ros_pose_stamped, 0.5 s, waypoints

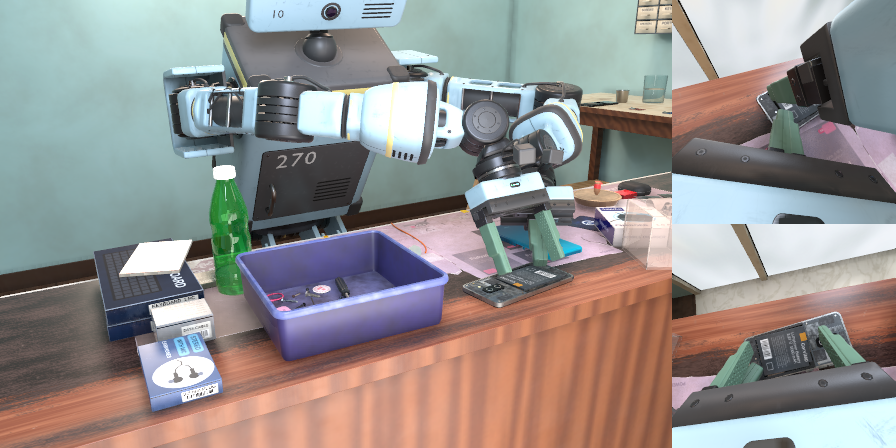R 700 87 42, 55 3 -83, 5 -100 0, 92. L 665 139 23, 66 -46 -60, -58 -81 -2, 0. Camera 1304 -478 366, -87 38 -31, 41 91 -4
right_pose: {position: {x: 0.6998, y: 0.0866, z: 0.0420}, orientation: {x: -0.957, y: -0.025, z: -0.287, w: 0.006}}
right_gripper: {position: 0.0919}
left_pose: {position: {x: 0.6650, y: 0.1393, z: 0.0226}, orientation: {x: 0.850, y: -0.280, z: 0.428, w: 0.127}}
left_gripper: {position: 0.0000}

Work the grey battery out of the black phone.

right_pose: {position: {x: 0.7110, y: 0.0920, z: 0.0312}, orientation: {x: -0.958, y: -0.030, z: -0.285, w: 0.007}}
left_pose: {position: {x: 0.6638, y: 0.1422, z: -0.0039}, orientation: {x: 0.863, y: -0.280, z: 0.403, w: 0.121}}
left_gripper: {position: 0.0002}
